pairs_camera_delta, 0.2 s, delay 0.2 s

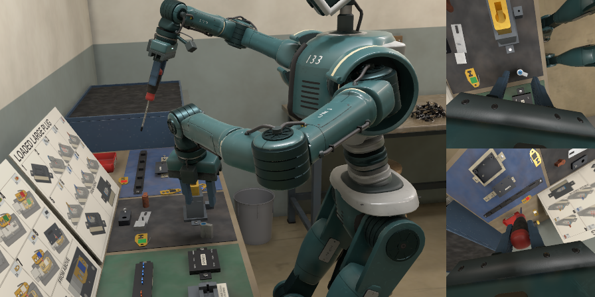R -201 -202 1426, -30 90 32, -21 27 -94, 29. L -52 117 1108, 12 84 54, 95 5 -30, 46. Base. Camera 554, -4 -95 -31

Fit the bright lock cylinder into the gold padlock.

R: position x=+0 y=-1 z=+0 rotation rx=+0.0 ry=+0.0 rz=+0.1 grip=-29 | L: position x=+7 y=+16 z=-3 rotation rx=+1.1 ry=+4.4 rz=+1.3 | base forward=+0 left=+0 turn_left=+0.0
